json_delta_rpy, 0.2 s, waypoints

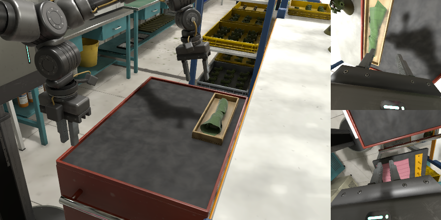R 451 -115 143, 1 0 -100, 100 4 1, 20. L 604 393 152, 27 1 -96, -96 -5 -27, 60. Base. Camera 905 -576 596, -34 79 -51, 90 42 5

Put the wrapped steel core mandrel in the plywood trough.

{"done": true}
